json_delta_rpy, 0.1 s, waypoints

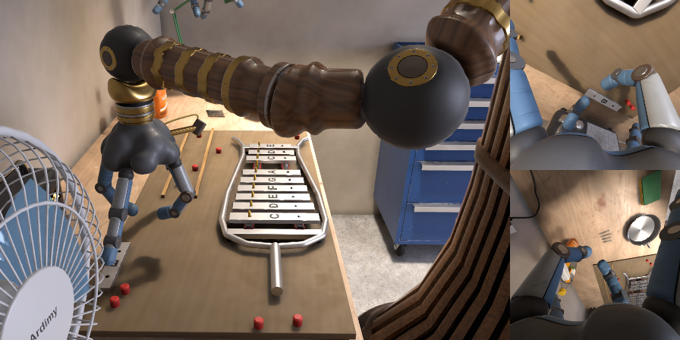R 728 -570 310, 0 0 -100, -54 84 0, 23, tips 0 -21 179, 146 0 158, 0 21 179, -144 0 159. L 731 253 74, 0 0 -100, -98 18 0, 35, tips 0 27 163, 146 0 157, 0 -28 163, -144 0 160. Base. Camera 534 932 499, 1 -90 -44, -100 -1 0

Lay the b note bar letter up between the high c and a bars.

{"right": {"position": {"x": 0.2, "y": -0.4, "z": -0.2}, "thumb": {"thumb_x": 0.0, "thumb_y": 0.2, "thumb_z": -0.1}, "index": {"index_x": 0.0, "index_y": 0.0, "index_z": 0.2}, "middle": {"middle_x": 0.0, "middle_y": 0.1, "middle_z": 0.9}, "ring": {"ring_x": -2.3, "ring_y": 0.0, "ring_z": -1.6}}, "left": {"position": {"x": 23.7, "y": 39.9, "z": 0.2}, "rotation": {"roll": 0.3, "pitch": -0.2, "yaw": 9.7}, "index": {"index_x": -0.8, "index_y": 0.0, "index_z": 0.8}, "middle": {"middle_x": 0.0, "middle_y": -0.4, "middle_z": 0.0}, "ring": {"ring_x": -2.6, "ring_y": 0.0, "ring_z": -2.5}}}
